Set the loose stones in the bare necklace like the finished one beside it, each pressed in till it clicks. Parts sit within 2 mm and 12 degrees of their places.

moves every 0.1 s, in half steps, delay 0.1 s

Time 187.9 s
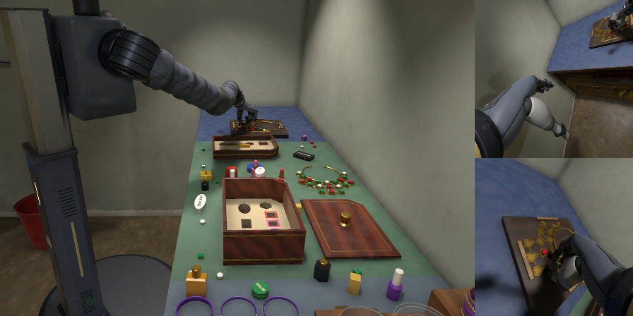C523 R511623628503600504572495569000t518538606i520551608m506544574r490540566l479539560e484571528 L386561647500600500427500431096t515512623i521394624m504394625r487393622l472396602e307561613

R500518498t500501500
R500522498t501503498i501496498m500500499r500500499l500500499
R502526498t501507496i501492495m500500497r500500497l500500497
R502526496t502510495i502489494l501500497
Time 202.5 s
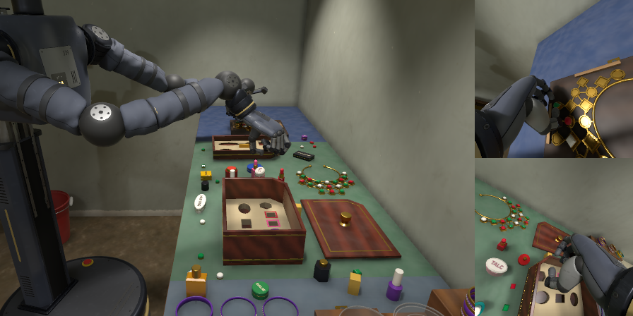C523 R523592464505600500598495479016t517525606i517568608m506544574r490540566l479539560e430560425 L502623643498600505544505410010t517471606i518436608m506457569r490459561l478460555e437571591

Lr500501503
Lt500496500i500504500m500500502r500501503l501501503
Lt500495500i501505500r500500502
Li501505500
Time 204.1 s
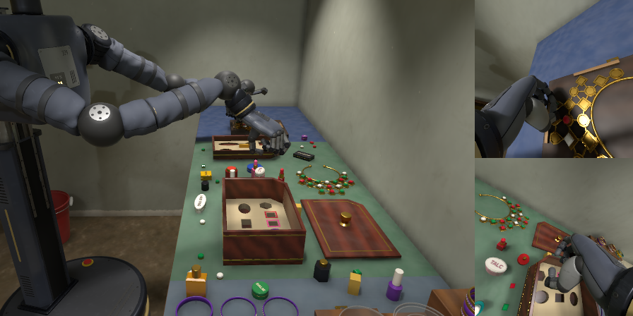C523 R523592463505600500598495479016t517525606i517568608m506544574r490540566l479539560e430560425 L502624643499600506544506410000t517460606i520448608m507457574r490460566l478461560e438571590

L498526502t502490494i502511494m500500497l501500497
Lm500500497r500500497
Lm500500497r500500497l501499497
Lm500500497r500500497
L498518500l500500498
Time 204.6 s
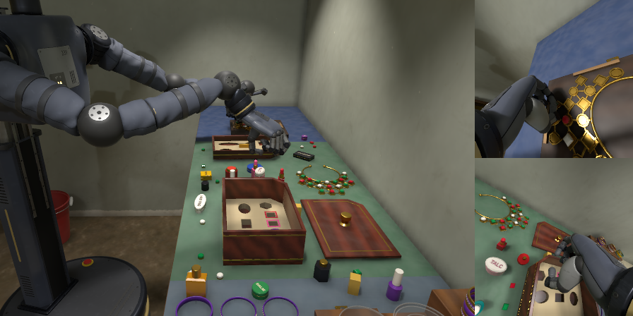C523 R523592463505600500598495479016t517525606i517568608m506544574r490540566l479539560e430560425 L502624643499600506544506410000t517461605i520450606m507457570r490460563l479461556e438571590

L498502500t502495498i501503498m499500500r500499500l501500500
L498484500t501505501i499491501m500500502r500500502l501501502
L498474502t500510500i497482502m500499504r500500504l500501504
L498474500t499513501i498483502m500500505r500499503
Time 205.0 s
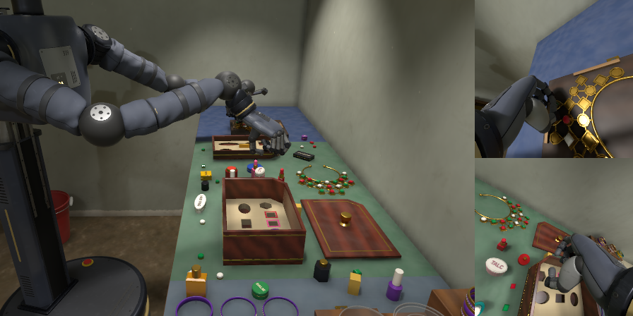C523 R523593464505600500598495479016t517525606i517568608m506544574r490540566l479539560e430560425 L502623643498600505543505410000t518461605i520448606m506457569r490459562l479461555e437571591

L498484498t499510502i498490501r500500502l500500503
Lt500506501r500500502
hold
Lt500501500
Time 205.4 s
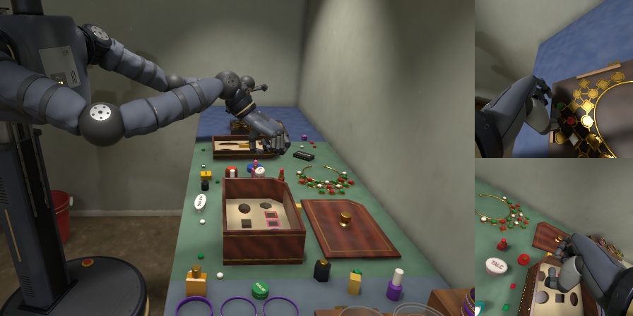C523 R523592464505600500598495479016t517525606i517568608m506544574r490540566l479539560e430560425 L501620643498600505544505410015t517474607i517432608m506457574r490460565l479461559e437571591

hold
Le497490514
Le495484524
Le495482524
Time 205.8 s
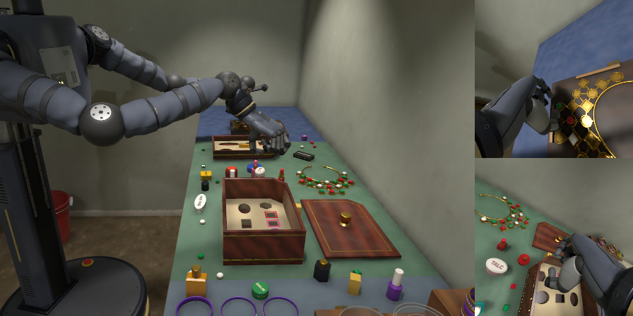C523 R523592464505600500598495479016t517525606i517568608m506544574r490540566l479539560e430560425 L502620643498600505543505410016t517475607i517432608m506457574r490459566l479461560e437570592

Le495484520
Le497482520
Le497480520
Le499480518
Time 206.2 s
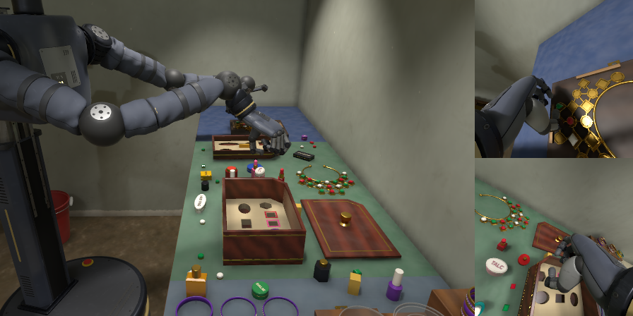C523 R523593464505600500598495479016t517525606i517568608m506544574r490540566l479539560e430560425 L502620643498600505543506410016t517475607i517432608m506457574r490459566l479461560e435567597

Le499480516
hold
hold
L498498498
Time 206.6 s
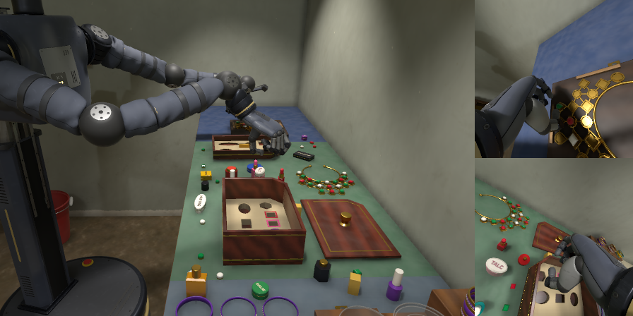C523 R523592464505600500598495479016t517525606i517568608m506544574r490540566l479539560e430560425 L502620643498600505544506410016t517475607i517432608m506457574r490459566l479461560e435563600

L494490492
L491482481500504500500
L480478459500510500500e462504538
L468478434500516500500
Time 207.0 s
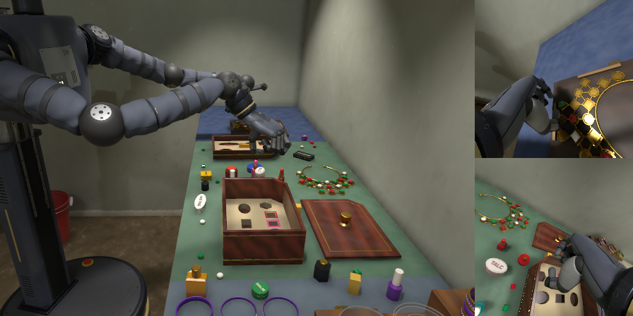C523 R523593464505600500598495479016t517525606i517568608m506544574r490540566l479539560e430560425 L501618641498600505542505410016t517475607i517432608m506457574r490459566l479461560e433564602

L453482407500522502500
L446488389498526502500
L445494381498526500500
L445500381498526500500e469502520
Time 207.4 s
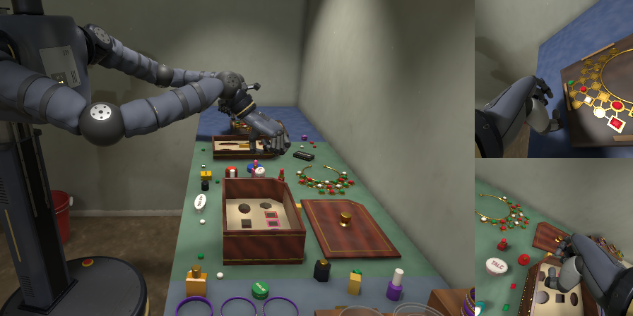C523 R523592464505600500598495479016t517525606i517568608m506544574r490540566l479539560e430560425 L492614623499600506528506404016t517475607i517432608m506457574r490459566l479461560e421566611

L447504381500528502500e487480519
L445510383500528502500e503466516
L445516383498526502500e516468507
L445522385498526502500e524478495
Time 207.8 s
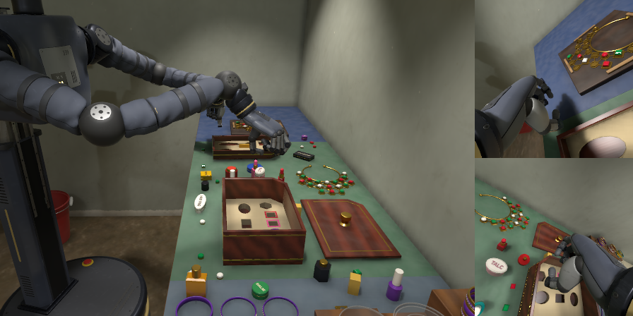C523 R523592464505600500598495479016t517525606i517568608m506544574r490540566l479539560e430560425 L481615598500600506508506401016t517475607i517432608m506457574r490459566l479461560e417563615

L450530391498526500500e531494482
L456540401498524500500e532508474
L466546426498518502500e524522471
L479544451498510502500e513526477
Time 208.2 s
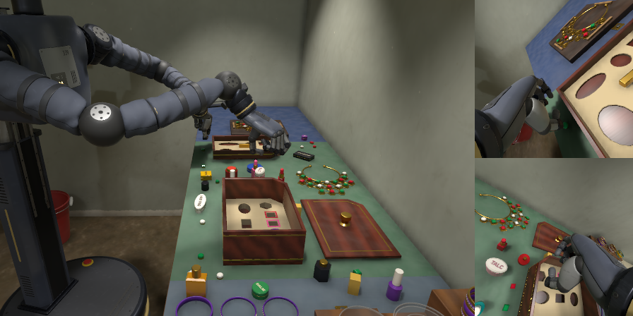C523 R523593464505600500598495479016t517525606i517568608m506544574r490540566l479539560e430560425 L470621575501600506490506401016t517475607i517432608m506457574r490459566l479461560e423561612

L489534475
L496518492500502500500
L500508498
hold
